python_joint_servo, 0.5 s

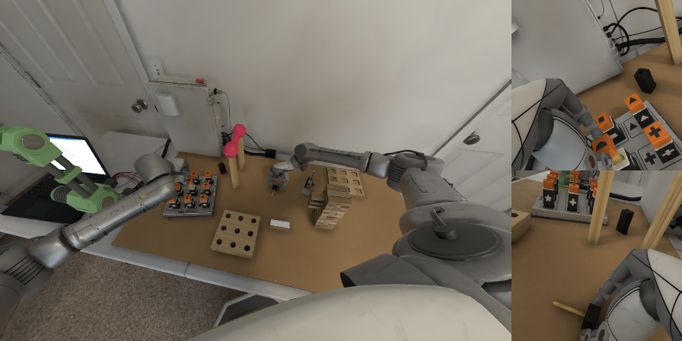R joints 38 59 -56 90 104 -46 -26, 580 -276 23, -29 24 -93, 64 76 0, 18, tips 15 27 134, 16 74 135, 7 47 80, -11 44 71. L joints 44 41 -59 109 25 -69 61, 658 109 130, 3 -5 -100, -97 23 -4, 9, tips 16 -33 134, 17 -68 135, 7 -49 68, -11 -47 60. Torso joints 754. Base. Head -18 48. Camera 131 -25 701, 63 -21 -74, -31 -95 0
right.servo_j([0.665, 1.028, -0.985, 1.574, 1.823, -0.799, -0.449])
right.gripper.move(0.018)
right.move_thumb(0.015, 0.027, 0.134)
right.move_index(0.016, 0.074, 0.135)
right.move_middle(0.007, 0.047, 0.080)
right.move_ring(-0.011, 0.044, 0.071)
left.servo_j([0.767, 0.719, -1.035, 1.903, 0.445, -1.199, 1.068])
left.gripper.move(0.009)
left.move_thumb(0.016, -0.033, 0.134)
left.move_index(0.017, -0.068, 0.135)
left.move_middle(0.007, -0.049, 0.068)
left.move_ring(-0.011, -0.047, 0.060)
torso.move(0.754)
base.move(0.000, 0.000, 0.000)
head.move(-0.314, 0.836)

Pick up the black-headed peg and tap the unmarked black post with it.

right.servo_j([0.664, 1.027, -0.985, 1.572, 1.823, -0.799, -0.451])
right.gripper.move(0.017)
right.move_ring(-0.011, 0.043, 0.071)
left.servo_j([0.756, 0.712, -1.061, 1.871, 0.420, -1.161, 1.079])
left.gripper.move(0.000)
left.move_thumb(0.023, -0.060, 0.124)
left.move_index(0.021, -0.042, 0.125)
left.move_ring(-0.011, -0.046, 0.061)
